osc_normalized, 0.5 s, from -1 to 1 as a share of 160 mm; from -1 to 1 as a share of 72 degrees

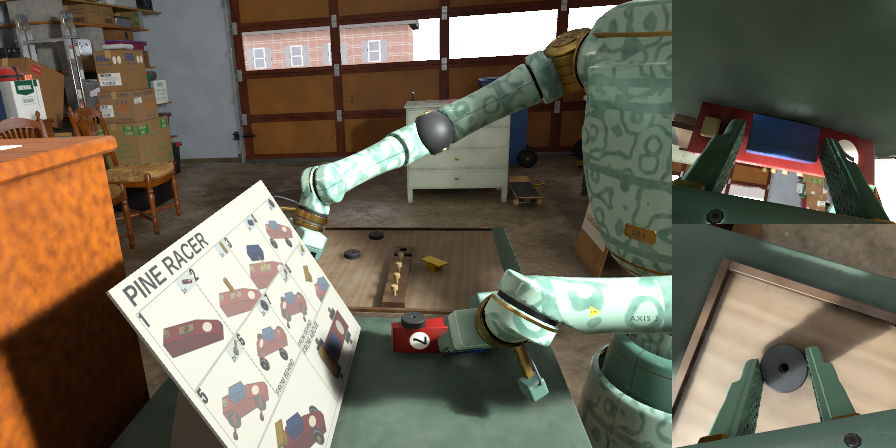R 702 -329 759, 45 1 -90, 0 -100 -1, 36. L 525 29 766, -16 -75 -64, 97 -23 2, 63. Base. Camera 939 604 1175, -34 -89 -30, -93 37 -6

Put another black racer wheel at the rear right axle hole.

[-0.014, 0.014, 0.145, 0.000, 0.000, 0.000, 0.52, 0.000, 0.000, 0.000, 0.000, 0.000, 0.000, -0.15, 0.000, 0.000, 0.000]
